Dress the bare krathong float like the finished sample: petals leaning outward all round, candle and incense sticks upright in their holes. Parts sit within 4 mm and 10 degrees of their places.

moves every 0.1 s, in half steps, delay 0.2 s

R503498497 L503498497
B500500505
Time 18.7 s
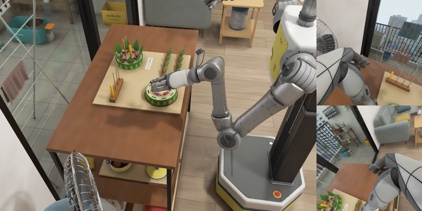C546 R561705631418554484500529596104t509490633i525612635m507613635r489613631e661674675 L500719496459568561587509548103t509510633i525388635m507387635r489387631e571768456

B500500519
B500500537
L499500496 B500500552
B500500562
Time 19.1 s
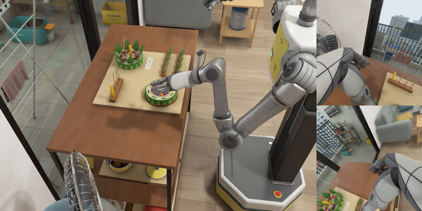C546 R556705626419554479495529596104t509490633i525612635m507613635r489613631e653673675 L502719488456568558584509553103t509510633i525388635m507387635r489387631e574768451

B500500566
B500500564
B500500555
B500500542
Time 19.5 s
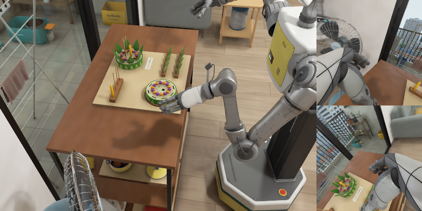C546 R537705606424555465477529593104t509490633i525612635m507613635r489613631e624673671 L510719460446568550573509568103t509510633i525388635m506387635r489387631e588768437

B500500524
hold
hold
hold
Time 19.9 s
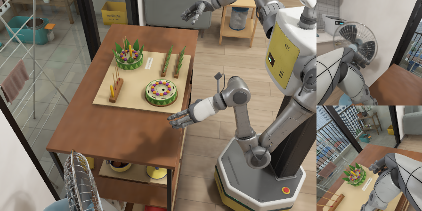C546 R531705596427555459470529591104t509490633i525612635m507613635r489613631e612674668 L515719448442568545567509573103t509510633i525388635m507387635r489387631e595768432

hold
hold
R503498497 L503500497
R503508499e500508500 L503510499e500510500
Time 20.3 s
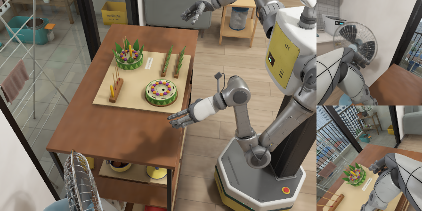C546 R531705596427554459470529591104t509490633i525612635m507613635r489613631e612673668 L515719449442568545568509573103t509510633i525388635m507387635r489387631e595768432

R503524499e500524500 L503524499e500526500
R503540499e498536499 L503540499e502540501
R503546499e498540499 L503546499e504546501
R503544499e500540500 L503546499e502546501
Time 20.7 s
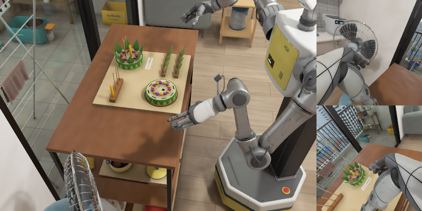C546 R531710596427554459470529591104t509490633i525612635m507613635r489613631e612678668 L515724449442568545568509573103t509510633i525388635m507387635r489387631e595773432

R504532499e500540500 L503534499e492538499
R504514499e498522499 L503516499e492520499
R503502499e498504499 Le496506499
hold
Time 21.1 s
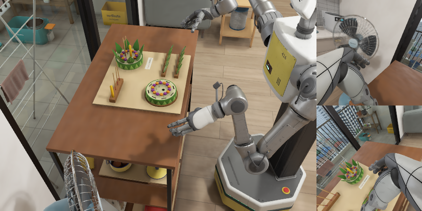C546 R531717596427554459470529591104t509490633i525612635m507613635r489613631e613687668 L515732449442568545568509573103t509510633i525388635m506387635r489387631e595781432

hold
hold
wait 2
Rr499483501
Rr499454491
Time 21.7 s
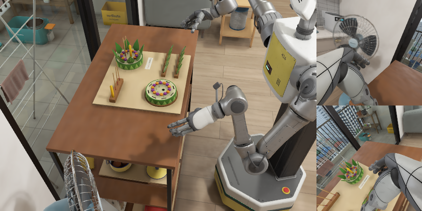C546 R531717596427554459470529591104t509490633i525612635m507613635r489613631e612686668 L515732449442568545568509573103t509510633i525388635m507387635r489387631e595781432

Ri501500500r500435460
Rr501452443
Rr502480454
hold
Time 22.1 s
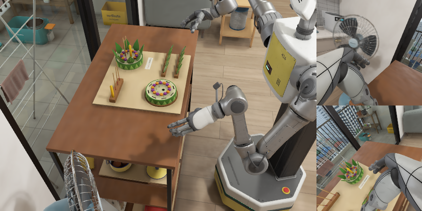C546 R531717596427554459470529591104t509490633i526612635m507613635r488545593e612686668 L515732449442568545568509573103t509510633i525388635m507387635r489387631e595781432

Rr501500494
R503498497t500503501i500499501m500499500 L503498497
R511496487495496496500t501506501i500495501m500495500 L505498485
R517494472489490494500t501509501i500492501m500492500 L507498471
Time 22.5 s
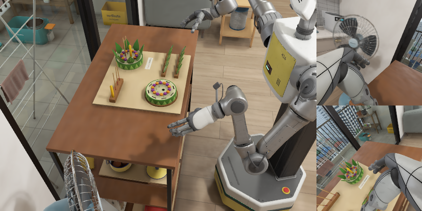C546 R531717596427554459470529591104t509490633i526612635m507613635r490543572e612686668 L515732449442568545568509573103t509510633i525388635m506387635r489387631e595781432

R526492458482484490500t502510500i500491500m500490500 L512500447
R534490446479478487500t502509499m500490500 L515500425
R536488438474476483500t501509500m500490500 L517498407
R537486436474476483500t501509500i500497499m500489500 L519498399
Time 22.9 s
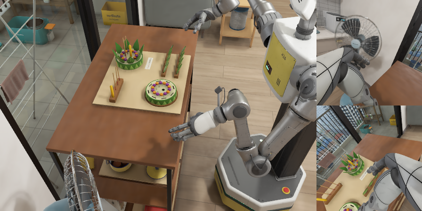C546 R536716588436554445463541583081t511503634i525599637m506601635r490543572e613689669 L517732439442568545568509573103t509510633i525388635m507387635r489387631e598781427

R536486438472476483500t502510500i500493499m500489500 L519500401
R536484438472474483500t502510500i500491499m500489500 L518498409
R534482437470476482500t502510500i500490500m500489500 L514498429
R534480439470476482500t502509500i500490500m500489500 L512498449
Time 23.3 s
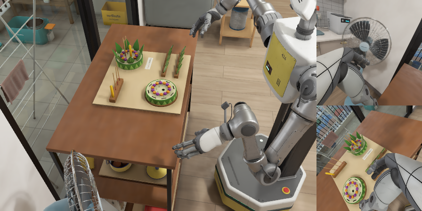C546 R544713574453548426457561567059t513514634i526593635m506587635r490543572e612691669 L520732419443568546568509573103t509510633i525388635m507387635r489387631e604780417

R533478441469476484500t501509500i500489500m500489500e499498497 L507500471
R533476443469478484500t501509500i500489500m500489500e498496499
R530472445467480483500t501509500i500489500m500489500
R528470446467480483500t501509500i500489500m500495500 L502498501
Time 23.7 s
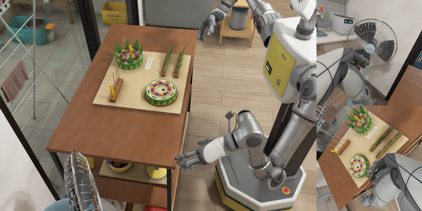C546 R551709561470535411456578545034t514526634i526579635m506573635r490543572e611690669 L521732412442568545568509573103t509510633i525388635m506387635r489387631e606779414

R526466450466480483500t500503500m500497500
R526460452466482483500t500502500i500495500
R523452455465484485500i500499500m500498500
R519448460464488487500t501508498i499496499m500495498r499500498
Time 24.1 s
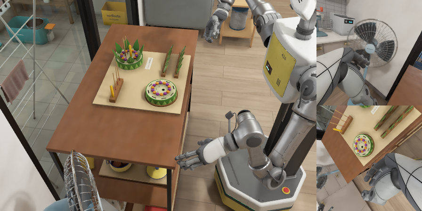C546 R557701549486515402463591520019t516532634i526569635m506567636r490543572e609689668 L521732412442568545568509573103t509510633i525388635m506387635r489387631e606779414

R515442465463490484500t500501500i500498500m501500500r500500499
R512434468461492484500t500503499m500499499
R504428474462496482500t500508498i500496499m500497499r500501498
R498426479464500480500t500499501i501500500m500501501r500500501
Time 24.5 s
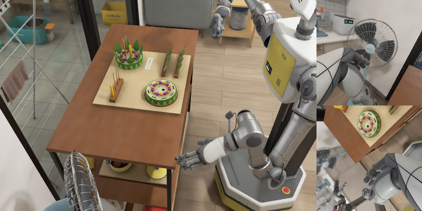C546 R560688541493491401472596493014t516536634i525566635m507565635r490543571e606689668 L521732412442568545567509573103t509510633i525388635m506387635r489387631e606779414

R489426482467504477500i500501500m500503501
R481428488469506473500m500503501e494474494
R473432493471510474500e495476494
R466436500471512474500
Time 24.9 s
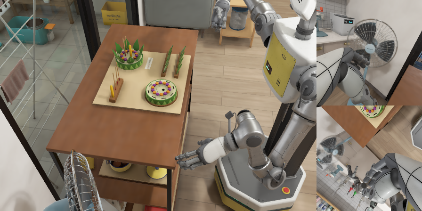C546 R557672538488470405488595471014t516536634i526566635m507566635r490543572e604685666 L521732412442568545567509573103t509510633i525388635m507387635r489387631e606779414

R460442506471514474500
R455448511470516476500
R452456514471518478500
R447462515471522480500
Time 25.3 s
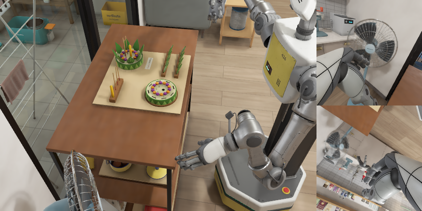C546 R548659539472455415501588453015t516535634i525566635m507566635r490543572e603683666 L521732412442568545567509573103t509510633i525388635m506387635r489387631e606780414

R442470517472524483500
R440478519476526484500
R435488519480530483500
R431498520483532480500
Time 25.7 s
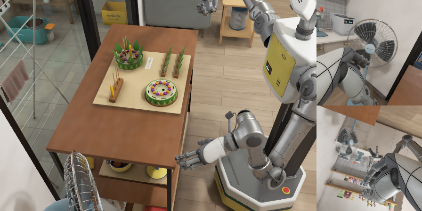C546 R534652543453445431503577436015t516535634i525566635m507566635r490543572e600683665 L521732412442568545567509573103t509510633i525388635m506387635r489387631e606780414

R435508519488530479500
R443516520492526479500
R447520521495524477500
R445528522496524473500e492474491
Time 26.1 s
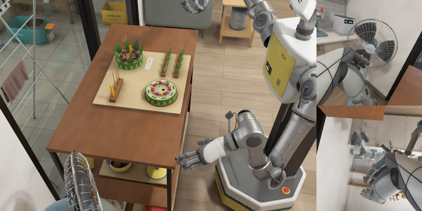C546 R519654548433447448500570429015t516535634i525566635m507566635r490543572e600676663 L521732412442568545567509573103t509510633i525388635m507387635r489387631e606780414

R442540524497524470500
R444558524499524464500
R451560522499522464500
R458566520499522464500
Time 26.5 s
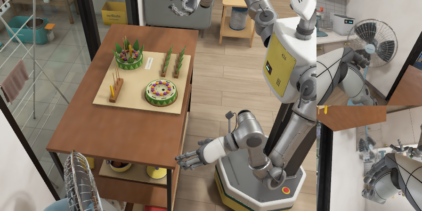C546 R506662553416461462503568426015t516535634i525566635m507566635r490543572e597672661 L521732412442568545567509573103t509510633i525388635m507387635r489387631e606779414

R467570519501520465500
R476576517506518462500
R482576517510514463500
R491576514511512464500
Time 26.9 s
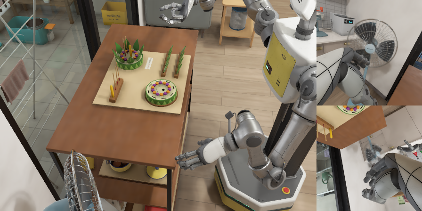C546 R497678558405485474510567426015t516535634i525566635m507566635r490543572e593672660 L521732412442568545567509573103t509510633i525388635m507387635r489387631e606779414

R500576513516510463500
R507574513518508462500
R510570514518506464500
R515566513518504464500
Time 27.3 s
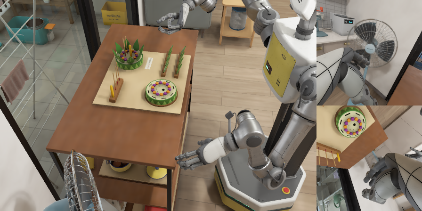C546 R496696562403513481523570432015t516535634i525566635m507566635r490543572e589671658 L521732412442568545567509573103t509510633i525388635m507387635r489387631e606779414

R520562515518502464500
R526558517520500462500
R531554516520498462500
R535550515520496464500
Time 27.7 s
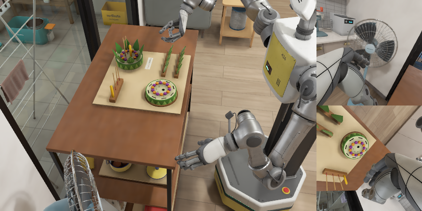C546 R500711565409539485540570441015t516535634i525566635m507566635r490543572e585670656 L521732412442568545567509573103t509510633i525388635m507387635r489387631e606779414

R539548516520496464500
R543544518520494464500
R546540519520492464500
R551536518521492467500
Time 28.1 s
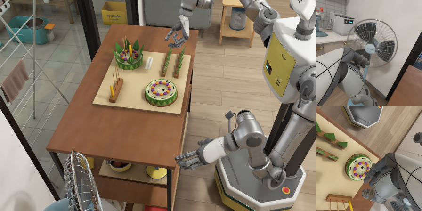C546 R508722569423563489560565452015t516535634i525566635m507566635r490543572e582669654 L521732412442568545567509573103t509510633i525388635m507387635r489387631e606779414

R553536519521492467500
R553540519523490467500
R551544518523490467500
R551552516525490468500e463504478
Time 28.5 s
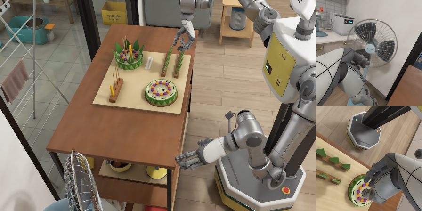C546 R520731573441580495577555466015t516535634i525566635m507566635r490543572e578669652 L521732412442568545567509573103t509510633i525388635m506387635r489387631e606779414

R545562516524492472500e461508477
R533576515522492478500
R520582510516494484500
R506570508
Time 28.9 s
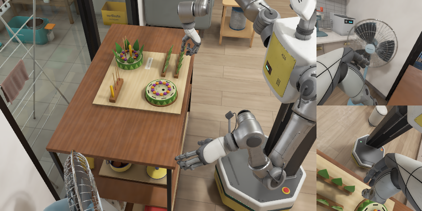C546 R529745577458591505588542480015t516535634i525566635m507566635r490543572e571671648 L521732412442568545567509573103t509510633i525388635m507387635r489387631e606779414

R499546504
R500520500500500500500
hold
hold
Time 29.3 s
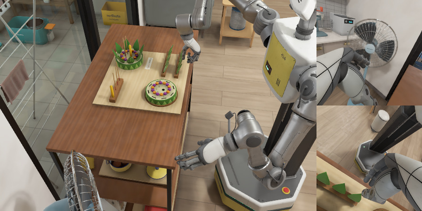C546 R530756578461592508590539482015t516535634i525566635m507566635r490543572e567676647 L521732412442568545568509573103t509510633i525388635m506387635r489387631e606779414

hold
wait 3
L504496499
hold
hold
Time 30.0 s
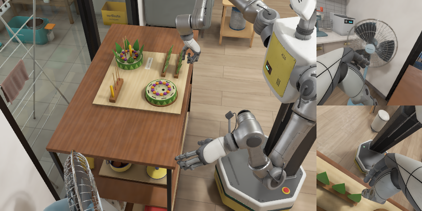C546 R530755578461592507590539482015t516535634i525566635m507566635r490543572e567676647 L521732412442568545568509573103t509510633i525388635m506387635r489387631e606779414

hold
R485514500498500499500
R470532501496500499500
R465550504
R472556504
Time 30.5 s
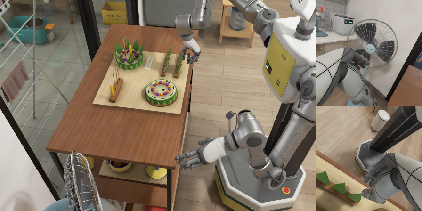C546 R528758578462592507590539482015t516535634i525566635m507566635r490543572e565678646 L521731412442568545567509573103t509510633i525388635m506387635r489387631e606779414

R478552504e479522487
R485540501
R494522500
hold
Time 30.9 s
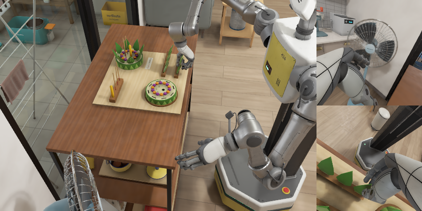C546 R521769579462592506591538482015t516535634i525566635m507566635r490543572e561683644 L521732412442568545567509573103t509510633i525388635m507387635r489387631e606779414

hold
Rt500503500i500499500m500498500
Rt501506500i500496500m500495500
R502498501t501506500m500495500
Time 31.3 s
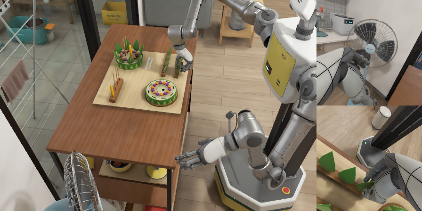C546 R521771578462592506591538482015t516535635i525566635m507566635r490543572e561683644 L521732412442568545567509573103t509510633i525388635m506387635r489387631e606779414

Rt501505500i500496500m500495500
Rt501505500i500496500m500495500
Rt500500499i500496500m500499500
Rt500500499i500495500
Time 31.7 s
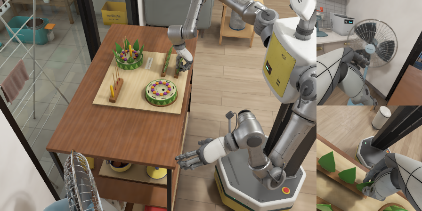C546 R521771579462592506590538482004t517541635i525562635m507561636r490543572e561683644 L521732412442568545568509573103t509510633i525388635m507387635r489387631e606779414

Rt501504499i500500499m500498499
Ri500501500m500497499r500500499
Rr500500498
Rm500498499
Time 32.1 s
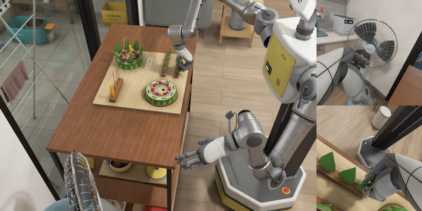C546 R521771579462592506590538482003t517541635i526559635m507560636r490543572e561683644 L521732412442568545568509573103t509510633i525388635m507387635r489387631e606779414

hold
hold
R502476501
R501452496499500502500
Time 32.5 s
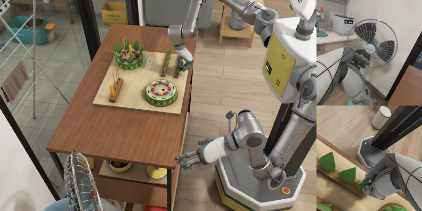C546 R521771579462592506590538482002t517542635i526561636m507560636r490543570e561683644 L521732412442568545568509573103t509510633i525388635m507387635r489387631e606779414

R498438472499504502500
R492440445500512500500
R486452418501518498500
R481466402501522498500e440488431
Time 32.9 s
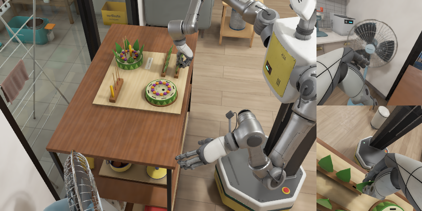C546 R520760573461592507589539478002t517542635i526561636m507560636r490543570e560679642 L521731412442568545567509573103t509510633i525388635m507387635r489387631e606779414

R481474393501524498500
R481478393501524498500
R483484394499524497500
R483490394498524499500e449502415 L504498501
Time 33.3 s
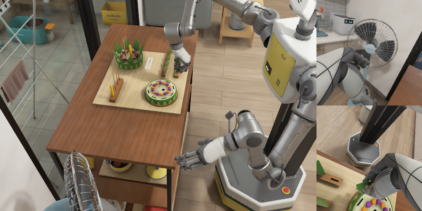C546 R516754552465593514585538464002t517542635i526561636m507560636r490543570e547677626 L521732412442568545567509573103t509510633i525388635m506387635r489387631e606779414

R485500401498522499500e455506417
R487510414500518500500e463512425
R492524447498512499500e476516450
R496530480e488520479
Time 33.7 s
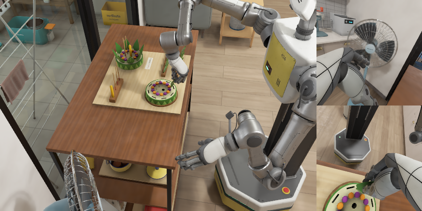C546 R512754532469593520579537451002t517542635i526561636m507560636r490543570e538678609 L521732412442568545567509573103t509510633i525388635m507387635r489387631e606779414

R500522500
hold
R503500503499500502500
hold
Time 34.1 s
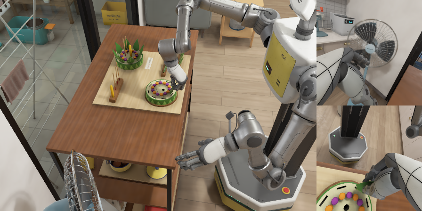C546 R511759529470593520578536449002t517542635i526561636m507560636r490543570e536681607 L521732412442568545567509573103t509510633i525388635m507387635r489387631e606779414

hold
R502498501500494494500
R504498499501488490500
R503504499501490492500
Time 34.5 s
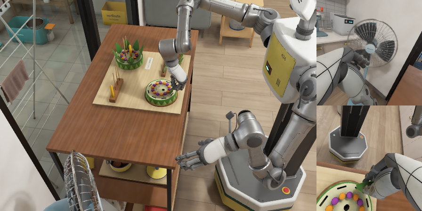C546 R512759529471594520579535450002t517542635i526561636m507560636r490543570e536681607 L521732412442568545567509573103t509510633i525388635m507387635r489387631e606779414

R502508501
R502512501
R504514501
R504510501
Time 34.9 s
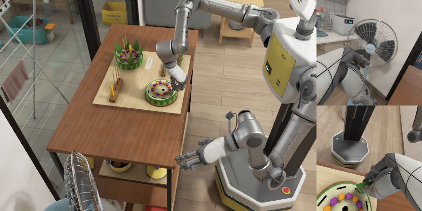C546 R512760529473595519583532454002t517542635i526561636m507560636r490543570e535683605 L521732412442568545568509573103t509510633i525388635m506387635r489387631e606779414

hold
hold
hold
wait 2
R501498503
